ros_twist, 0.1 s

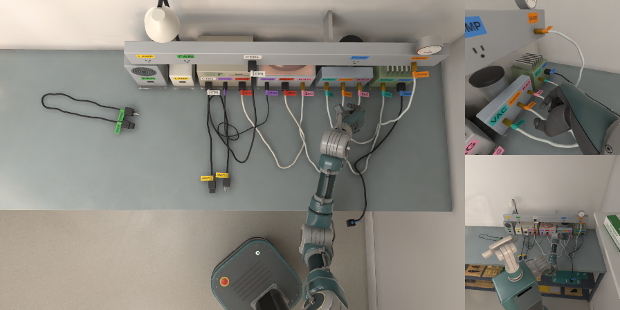R 412 -674 944, 56 -32 -76, -50 -87 -1, 10, tips 15 29 125, 15 65 125, 7 43 74, -10 40 66, -21 39 60. Base. Camera 408 -168 2125, 10 -9 -99, -64 -77 0

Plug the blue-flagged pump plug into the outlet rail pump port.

twist: {linear: {x: 0.003, y: -0.008, z: -0.006}, angular: {x: 0.02, y: 0.00, z: 0.00}}
gripper: {position: 0.011}
thumb: {thumb_x: 0.000, thumb_y: 0.000, thumb_z: 0.000}
index: {index_x: 0.000, index_y: 0.000, index_z: 0.000}
middle: {middle_x: 0.000, middle_y: 0.000, middle_z: 0.000}
ring: {ring_x: 0.000, ring_y: 0.000, ring_z: 0.000}
little: {little_x: 0.000, little_y: 0.000, little_z: 0.000}
cmd_vel: {linear: {x: 0.012, y: 0.122}, angular: {z: -0.15}}
